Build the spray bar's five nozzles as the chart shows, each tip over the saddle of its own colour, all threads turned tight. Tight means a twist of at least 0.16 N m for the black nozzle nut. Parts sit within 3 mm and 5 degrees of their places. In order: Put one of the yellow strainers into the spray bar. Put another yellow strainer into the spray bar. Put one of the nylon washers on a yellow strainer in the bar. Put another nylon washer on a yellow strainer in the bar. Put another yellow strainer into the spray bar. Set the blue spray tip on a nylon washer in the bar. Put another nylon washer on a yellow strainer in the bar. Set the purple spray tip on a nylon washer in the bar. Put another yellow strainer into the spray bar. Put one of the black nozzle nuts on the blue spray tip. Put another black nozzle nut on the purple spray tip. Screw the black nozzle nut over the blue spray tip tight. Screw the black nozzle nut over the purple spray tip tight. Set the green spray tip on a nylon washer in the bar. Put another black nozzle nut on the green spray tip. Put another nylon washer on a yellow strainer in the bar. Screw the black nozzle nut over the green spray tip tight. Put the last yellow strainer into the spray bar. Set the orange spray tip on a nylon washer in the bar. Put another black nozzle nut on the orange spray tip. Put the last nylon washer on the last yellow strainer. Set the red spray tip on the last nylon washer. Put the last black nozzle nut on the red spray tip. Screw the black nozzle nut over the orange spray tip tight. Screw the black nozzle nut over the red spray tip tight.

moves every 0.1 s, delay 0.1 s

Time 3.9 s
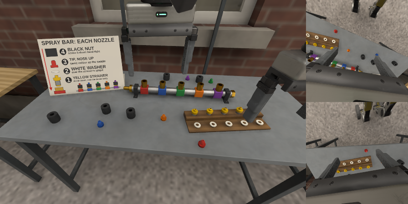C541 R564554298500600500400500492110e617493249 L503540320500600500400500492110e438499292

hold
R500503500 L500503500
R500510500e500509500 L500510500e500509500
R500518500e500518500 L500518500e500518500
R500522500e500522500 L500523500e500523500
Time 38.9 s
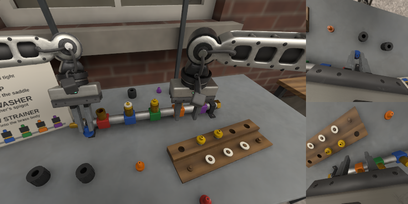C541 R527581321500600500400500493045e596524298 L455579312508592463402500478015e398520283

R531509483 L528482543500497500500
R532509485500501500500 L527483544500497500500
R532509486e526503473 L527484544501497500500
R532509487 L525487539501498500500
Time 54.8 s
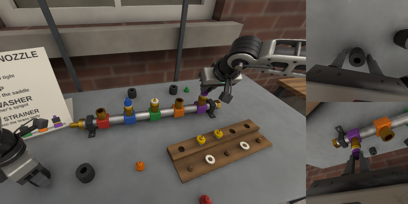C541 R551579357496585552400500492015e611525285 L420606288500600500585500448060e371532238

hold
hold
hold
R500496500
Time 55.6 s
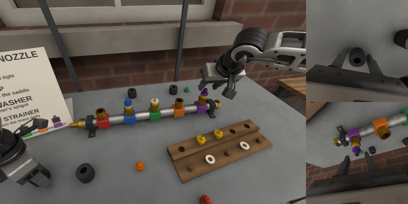C541 R552574354496587549400500492045e611524284 L420606288500600500585500448060e371532238

R506510454479500498500
R507517451475500498500
R507520450474500498500
R506519454477500498500
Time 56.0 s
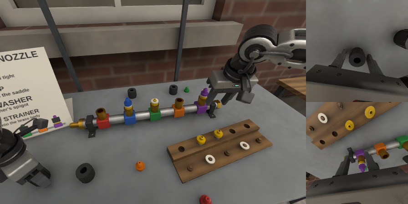C541 R555580332499599516400500492045e614523281 L420606288500600500585500448060e371532238

R505517464484500499500
R504514475491500499500
R503510485
R501506494499500500500
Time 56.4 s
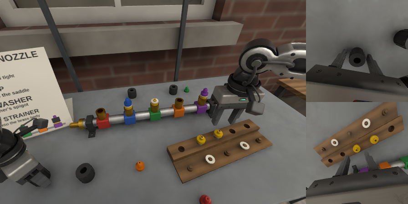C541 R556586321500600500400500492045e615525280 L420606288500600500585500448060e371532238

R500503498
R500502500
hold
hold
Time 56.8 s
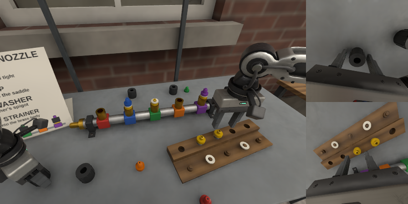C541 R556587320500600500400500492045e616526279 L420606288500600500585500448060e371532238

hold
R500506500
R500513500
R500516500e500501501
R499515500
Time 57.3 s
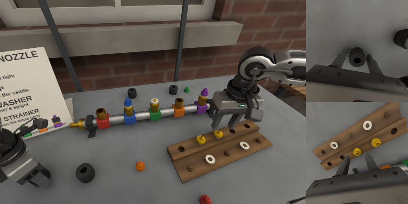C541 R557590320500600500400500492045e616527279 L420606288500600500585500448060e371532238

R499515500
R500515499
R500511500
R500507500
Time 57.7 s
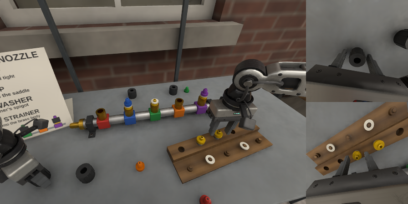C541 R556597320500600500400500492045e615528280 L420607288500600500585500448060e371532238

hold
hold
hold
R500500500500500500478
hold
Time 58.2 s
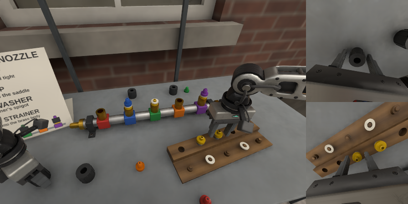C541 R556599320500600500400500492045e615529281 L420607288500600500585500448060e371532238

hold
hold
R500496500
R500488500500500500496
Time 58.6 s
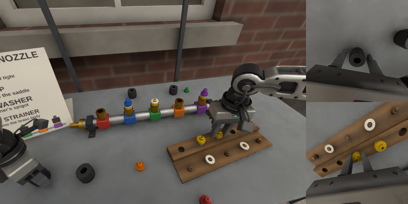C541 R556599320500600500400500492027e615529281 L420607288500600500585500448060e371532238

R496479504
R490472511
R482470520
R474470528
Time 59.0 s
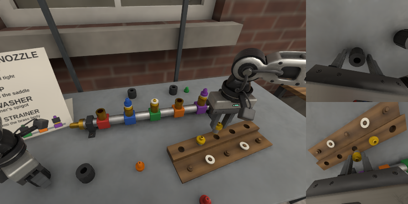C541 R553589323500600500400500492027e614526282 L420607288500600500585500448060e371532238

R468471533
R466472535e463483528
R466474536
R466475536
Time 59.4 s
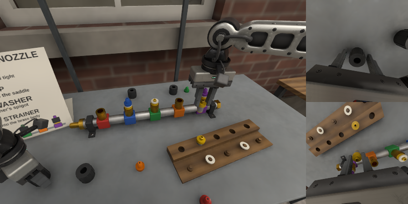C541 R538575339500600500400500492027e596518297 L420606288500600500585500448060e371532238

R470480532
R477486525
R485493517
R491498510
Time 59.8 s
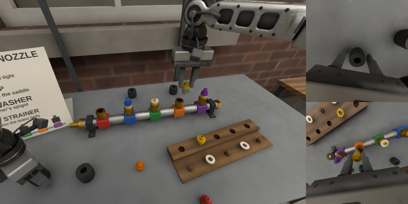C541 R528568350500600500400500492027e584516302 L420606288500600500585500448060e371532238

R496501504
R499501501
hold
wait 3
R500508500
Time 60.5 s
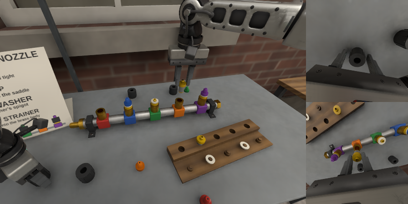C541 R526568351500600500400500492027e580516304 L420606288500600500585500448060e371532238

R500515500
R500519500
R501517500
R501514500
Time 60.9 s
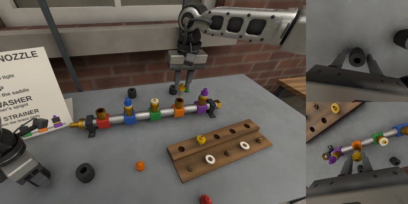C541 R526574351500600500400500492027e581518304 L420606288500600500585500448060e371532238

R500510500
R500509500
R500510500
R500512501
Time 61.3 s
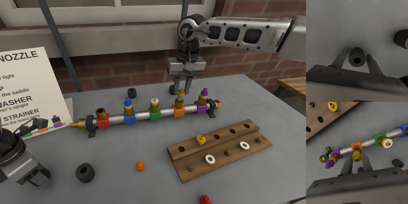C541 R526579351500600500400500492027e581521305 L420606288500600500585500448060e371532238

R500513500
R500512500
R500509500
R500505500
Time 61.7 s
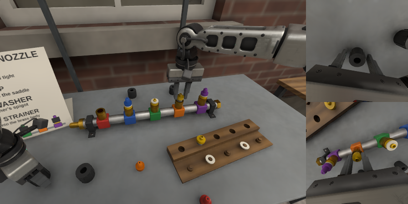C541 R526584351500600500400500492027e581523305 L420606288500600500585500448060e371532238

R500503500
hold
hold
hold
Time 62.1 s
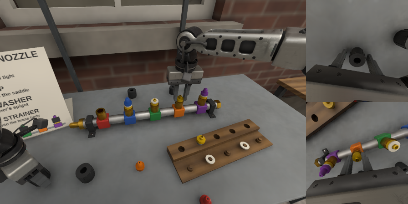C541 R526586351500600500400500492027e581524305 L420606288500600500585500448060e371532238

R500500500500500500533
hold
hold
hold
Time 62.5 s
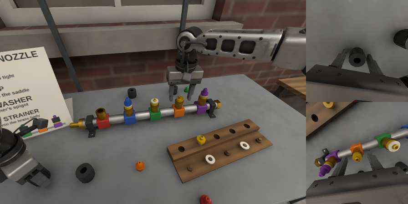C541 R526586351500600500400500492060e581524305 L420606288500600500585500448060e371532238

R500496500
R500488500e499491499
R500484508502501500500
R500487522505504500500
R501496535510508500500
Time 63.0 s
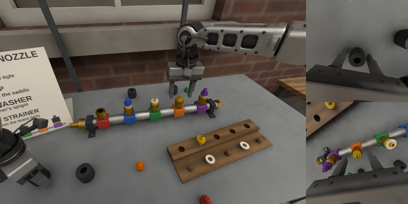C541 R526582353500600501400500493060e581521305 L420606288500600500585500448060e371532238

R501504542515512500500
R502509544519514499500
R502511545521515498500
R502513545521515497500
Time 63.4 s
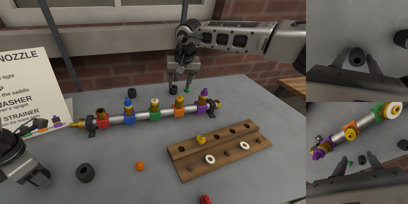C541 R527582369502598521400501509060e576522307 L420606288500600500585500448060e371532238

R502514544519514496500
R503513540516512496500
R502513533512509497500
R501512524507505498500
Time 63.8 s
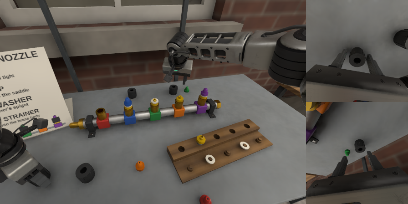C541 R528587388514588545404501529060e566526309 L420606288500600500585500448060e371532238

R501509514
R501506507
R500503503
hold
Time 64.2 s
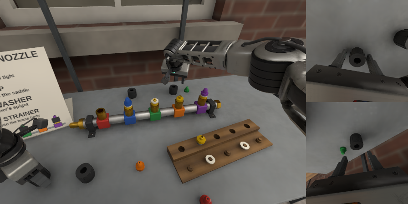C541 R529591395518585549406500534060e560531310 L420606288500600500585500448060e371532238

hold
hold
hold
R498509499
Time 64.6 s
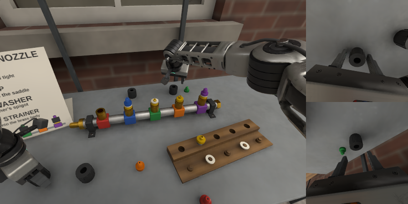C541 R528592395518585549406500533060e559531310 L420606288500600500585500448060e371532238

R496518497
R496522498
R498521499
R500520500
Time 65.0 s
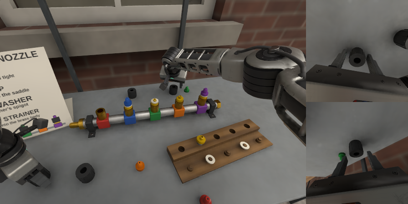C541 R527599395518585549406500533060e558534310 L420606288500600500585500448060e371532238

R501518500
R500512500
R500507500
R500503500
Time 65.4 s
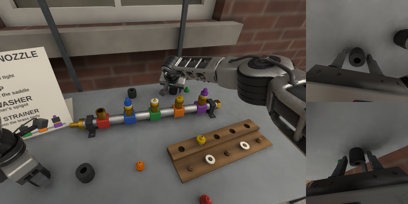C541 R527605395518585549406500533060e557539310 L420606288500600500585500448060e371532238

hold
hold
hold
R500500500500500500476 L500500500500500500475
hold
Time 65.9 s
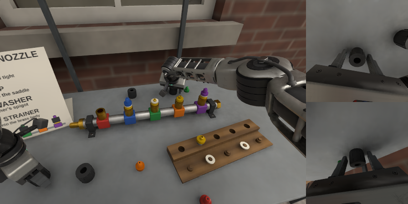C541 R527606395518585549406500533060e556539310 L420606288500600500585500448058e371532238

hold
hold
R500495499 L501496501
R501488499500500500494 L503490503500500500494
R504480496500499501500 L510483509500496500500
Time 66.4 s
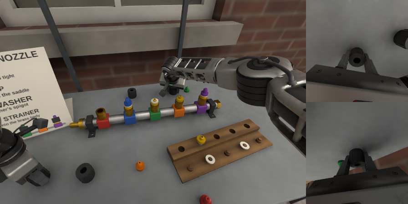C541 R527604394518585549406500533040e557537310 L420605288500600500585500448040e371532238

R506477491500497501500 L519478517500488500500
R509475488500495500500 L527475524500478500500
R510477485500494500500 L532474529500470500500
R510478484500493500500 L533474531500464500500
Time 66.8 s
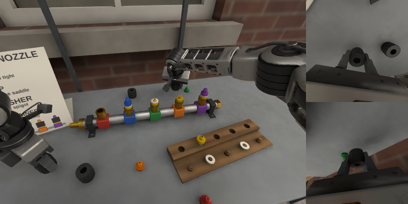C541 R529596391515585550404500529040e566531310 L427597295500600500593500464040e374528248

R510479484499493500500 L534474532500460500500e524479543
R511479484499493500500 L535474532500457500500e527478540
R512479483500492500500 L536475533501455500500e530480537
R512480482500492500500e526484487 L536476533501455500500e532482534
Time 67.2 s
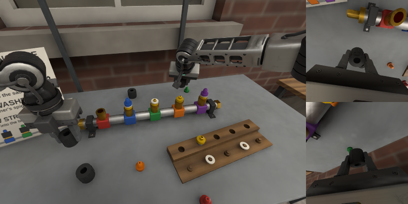C541 R534587384510585551402500519040e578524306 L442586309500600499598501521040e384519267

R511480482500492500500 L535476533500456500500e534483531
R511481481499492500500 L535477533500457499500e537483528
R512482481499493500500 L536478533501460500500
R513482481500493500500 L536479533501464500500
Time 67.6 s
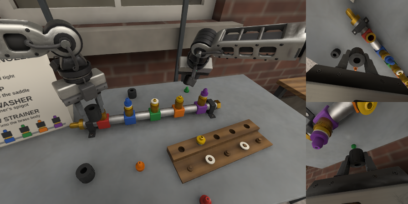C541 R539578376503585552400500507040e590518300 L457575323500600499565501576040e399512281

R513483480500493500500 L537480534501469500500
R513484480500494500500 L533486531500479500500
R514485480500494500500 L526493524500491500500
R514487479500495500500 L516499515
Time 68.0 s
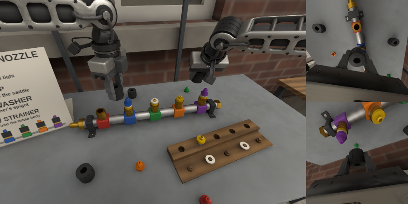C541 R545570367498585552400500497040e600515292 L473567337500600499525501597040e418508291

R513492479 L508503508
R510497484 L502504503
R506503492 L500503501
R503504497
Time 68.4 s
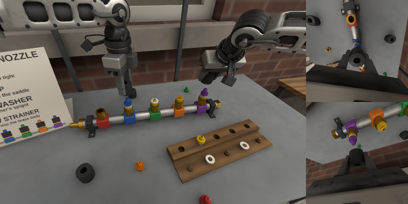C541 R550567359495585553400500492040e609516284 L477568341500600500524500597040e424509294

R501503499
hold
hold
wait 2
R499508501
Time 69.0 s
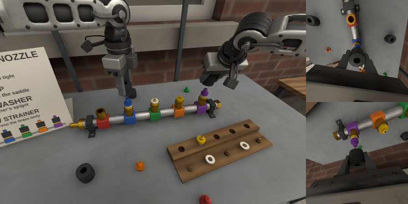C541 R551568358496585552400500492040e609516284 L477568341500600500524500597040e424509294

R499517501
R499522500
R500521499
R500519500
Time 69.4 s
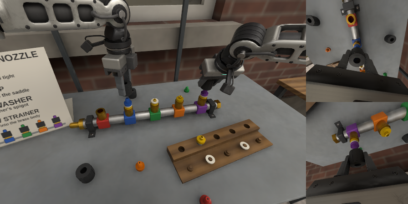C541 R551574359496585552400500492040e609518285 L477568341500600500524500597040e424509294

R500516500
R500515500e498500502
R500513500500501500500e497500503
R501510500500511500500
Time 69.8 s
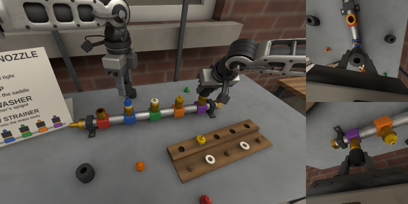C541 R551582359496585552400500492040e608520287 L477568341500600500524500597040e424509294

R502508500500522500500
R502505500499534500500
R502504499499543500500
R502506499500547500500
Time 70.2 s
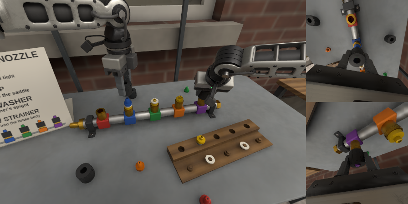C541 R551584359511585551403500523040e603520292 L477568342500600500524500597040e424509294

R502507498500544500500
R500507498499527500500
R499507498499510501500
hold
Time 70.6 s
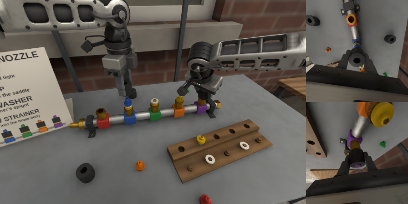C541 R552584358538585537431500572040e590520301 L477568342500600500524500597040e424509294

hold
R500499499
R500489499
R500472500
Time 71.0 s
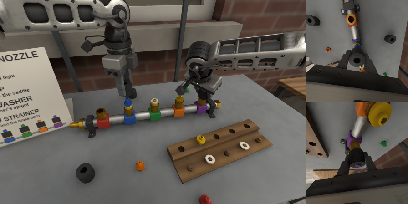C541 R552584358538585536432500573040e590520301 L477568341500600500524500597040e424509294

R499463500500497500500e502481494
R499469502500482500500e513484488
R498481503500465500500
R498488502500456500500
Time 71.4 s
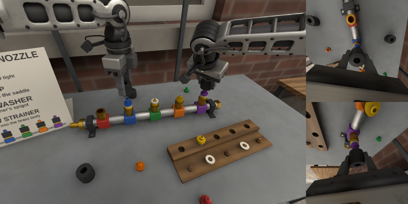C541 R552571358531585542420500559040e597514295 L477568342500600500524500597040e424509294

R497490501500456500500
R497492500500462500500
R498495499500471500500
R500500499500482500500
